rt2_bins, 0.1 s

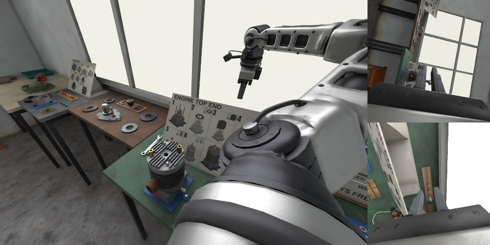R 150 -675 294, 5 -18 -98, 11 -98 18, 27. L 480 269 219, 35 -93 0, 0 0 100, 13. Base. Head -60 34. Camera 84 -77 527, 41 -72 -57, -87 -50 0

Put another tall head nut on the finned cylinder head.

0 116 121 119 135 132 147 192 128 128 128 128 128 128 226 128 128 128 128 128
